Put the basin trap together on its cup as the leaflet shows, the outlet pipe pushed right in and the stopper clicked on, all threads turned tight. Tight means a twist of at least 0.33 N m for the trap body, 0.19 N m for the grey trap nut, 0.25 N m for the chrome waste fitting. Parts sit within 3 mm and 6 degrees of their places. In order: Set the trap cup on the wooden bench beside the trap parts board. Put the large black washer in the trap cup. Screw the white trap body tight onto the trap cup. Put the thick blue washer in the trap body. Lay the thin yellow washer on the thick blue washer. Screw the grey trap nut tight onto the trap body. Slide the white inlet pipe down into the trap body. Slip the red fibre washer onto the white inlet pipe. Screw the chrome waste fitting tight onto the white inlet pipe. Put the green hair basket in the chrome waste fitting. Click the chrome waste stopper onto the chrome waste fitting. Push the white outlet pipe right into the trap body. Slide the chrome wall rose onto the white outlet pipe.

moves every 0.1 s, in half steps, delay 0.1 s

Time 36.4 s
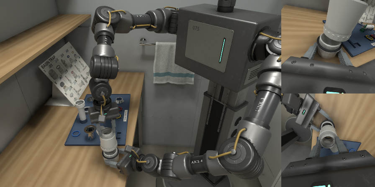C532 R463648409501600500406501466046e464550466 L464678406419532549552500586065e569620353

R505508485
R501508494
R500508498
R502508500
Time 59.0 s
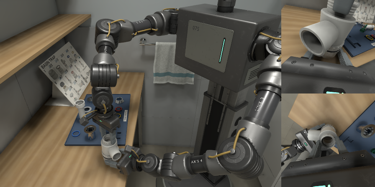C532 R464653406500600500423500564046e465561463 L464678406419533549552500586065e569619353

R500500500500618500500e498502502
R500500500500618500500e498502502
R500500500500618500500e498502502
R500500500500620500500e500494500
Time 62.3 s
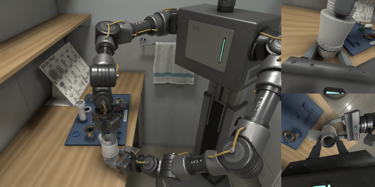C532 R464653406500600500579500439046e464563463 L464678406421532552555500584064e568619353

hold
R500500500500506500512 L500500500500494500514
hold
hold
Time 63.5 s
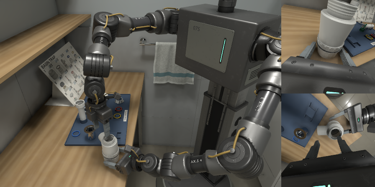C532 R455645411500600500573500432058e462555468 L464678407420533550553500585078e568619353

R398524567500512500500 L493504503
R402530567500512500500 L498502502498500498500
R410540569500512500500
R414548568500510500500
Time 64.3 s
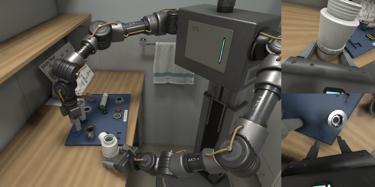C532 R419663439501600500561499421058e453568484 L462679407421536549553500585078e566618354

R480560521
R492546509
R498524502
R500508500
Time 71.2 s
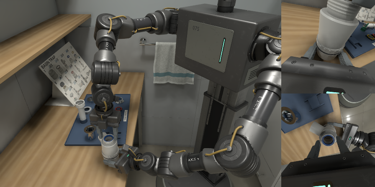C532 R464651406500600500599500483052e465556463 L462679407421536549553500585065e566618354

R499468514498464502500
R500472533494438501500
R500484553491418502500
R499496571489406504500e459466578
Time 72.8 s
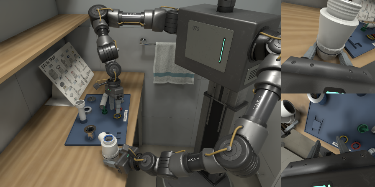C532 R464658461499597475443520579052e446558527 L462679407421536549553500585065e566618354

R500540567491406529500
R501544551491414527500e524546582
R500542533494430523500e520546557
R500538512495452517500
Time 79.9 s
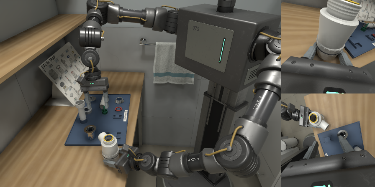C532 R451633433507595471401510509068e447547515 L462679407421536549553500585065e566618354

R443528624521540496500
R443544620521540498500
R443558611521538498500
R442570605518534499500e500530531
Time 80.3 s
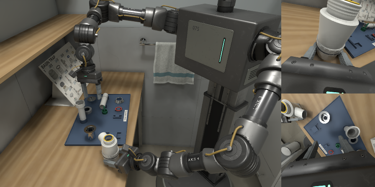C532 R438637461504599483410511542068e447550530 L462679407421536549553500585065e566618354

R442580593518528501500e499534518
R440588584516524503500e498542510
R446594571513518505500e496544499
R451592554509508504500e494546489
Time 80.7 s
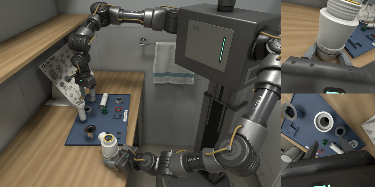C532 R428651479502600494420506559068e447557535 L462679407421536549553500585065e566618354

R465580534506502503500
R483566517
R493540505
hold
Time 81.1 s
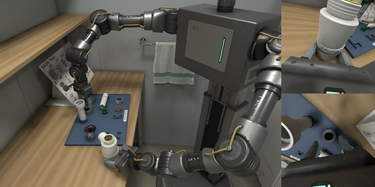C532 R419670490501600500423501564068e447566532 L462679407421536549553500585065e566618354

hold
hold
hold
hold
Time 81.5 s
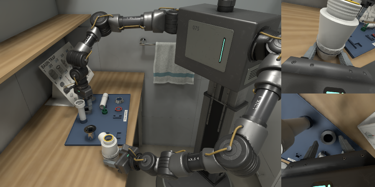C532 R419672490500600500423500564068e447567532 L462679407421536549553500585065e566618354

hold
R500510500
R500522500
R500528500
R500528500
R500524500
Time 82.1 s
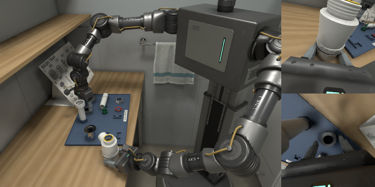C532 R419675490500600500423500564068e447569531 L462679407421536549553500585065e566618354

R500518500
hold
hold
hold
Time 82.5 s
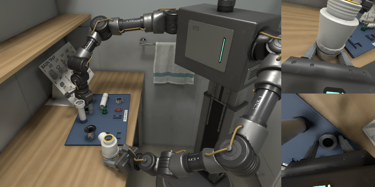C532 R419679490500600500423500564068e447572530 L462679407421536549553500585065e566618354

R500500498502500500460
R500500498502500500460
R500500500500500500460
R500500502500500500460
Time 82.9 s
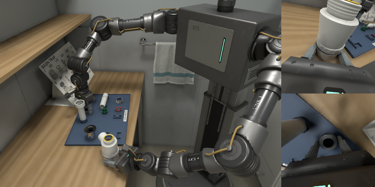C532 R419679489500600500423500564060e447572529 L462679407421536549553500585065e566618354

R500500500500500500490
R500500500500500500490
R500494500500500500490
R502472500500498500500
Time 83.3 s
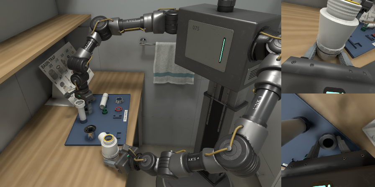C532 R419679490500600500423500564055e447572529 L462679407421536549553500585065e566618354

R505442497500496500500
R516412491500492500500
R530392481500486500500
R552392463500480500500
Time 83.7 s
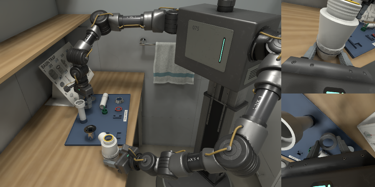C532 R421666488500600500421500561055e447566533 L462679407421536549553500585065e566618354

R567404445500474498500e502436490
R575426424500468498500
R574446406502464498500
R570470387502462498500
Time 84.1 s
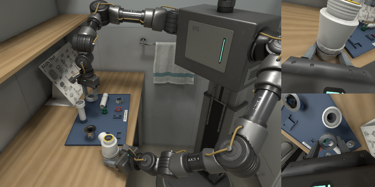C532 R434648476500600500410500544055e447553531 L462679407421536549553500585065e566618354

R563488379500462500500
R555502376500462500500
R549510377500464500500e514502379
R551514375498464500500e523506376
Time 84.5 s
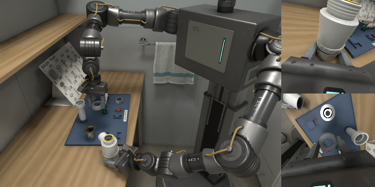C532 R446646452500600501402500519055e447551510 L462679407421536549553500585065e566618354

R555512378498466500500e533504378
R558504387500472500500e537506389
R555494400500478500500e538502405
R546488425498484500500e533498429
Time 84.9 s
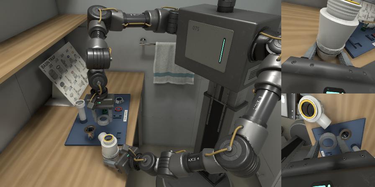C532 R457648428500600501400500497055e453552485 L462679407421536549553500585065e566618354

R534486447498490500500e525490454
R517490475e515492474
Re506498491
R500498500500500500500
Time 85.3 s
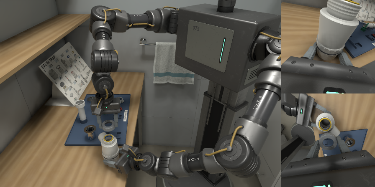C532 R463646418500600500400500491055e459551474 L462679407421536549553500585065e566618354

hold
hold
R501502484
R502504466
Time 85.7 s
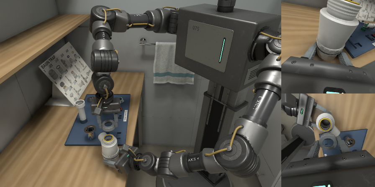C532 R463645418500600500400500491055e459550474 L462679407421536549553500585065e566618354

R502508454
R505508452
R503508460
R503508472
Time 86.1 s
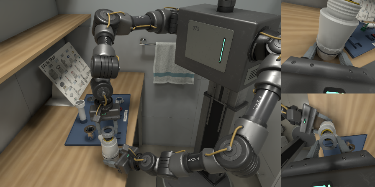C532 R463647410500600501400500491055e463552466 L462679407421536549553500585065e566618354

R501508486
R501508496
R500508500
R500508500
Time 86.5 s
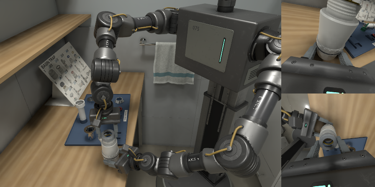C532 R464649406500600500400500491055e466554462 L462679407421536549553500585065e566618354

R500508500
R500506500
R500506500
R500504500
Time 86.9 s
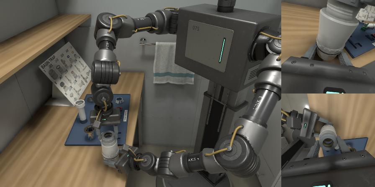C532 R464650406500600500400500491055e466555462 L462679407421535549553500585065e566618354

hold
hold
R500500500500528500500
R500502500500558500500
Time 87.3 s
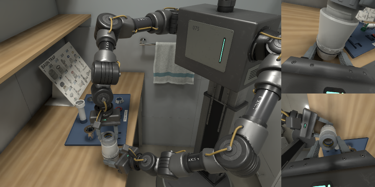C532 R464651406500600500400500492055e466556462 L462679407421535549553500585065e566618354

R500502500500588500500
R500502500500606502500e495512503
R500502500500616500500e498506502
R500502500500618500500e500502500
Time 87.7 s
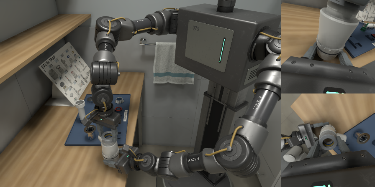C532 R464651406500600500416500554055e465559463 L462679407420535549553500585065e566618354

R500502500500620500500e500498500
R502502500500618502500
R502502500500618502500e498504502
R500502498500618500500e500498498
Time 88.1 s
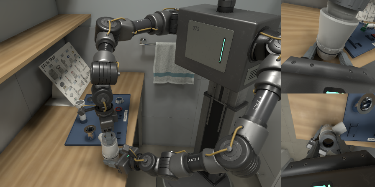C532 R464651406500600500483500599055e465559463 L462679407420535549553500585065e566618354

R500502498500618500500e503498496
R500502498500620500500e498500500
R500502498500618500500e498498500
R500502498500620500500e498504500
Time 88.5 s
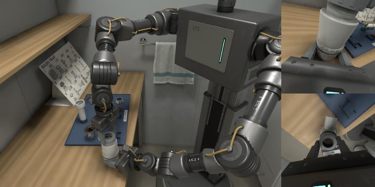C532 R464651406500600501562499578055e465559463 L462679407420535549553499585065e566618354

R500502498500618502500e498502500 L500500502498500500500
R500502498500620502500e498500500
R500502498500618502500e498502500
R500502498500620502500e500502500
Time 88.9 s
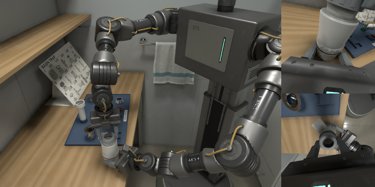C532 R464651406500600501599500517055e465559463 L462679407420535549552499585065e566618354

R498502498500620502500e496506501
R498502498500616502500
R498502500500602502500
R498502500500580502500e500500500
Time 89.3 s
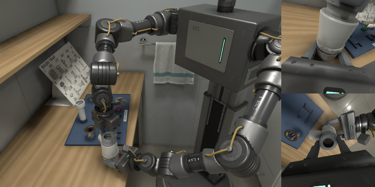C532 R464651406500600501573500432055e465561463 L462679407420535549552499585065e566618354

R498502500500546502500
hold
hold
hold
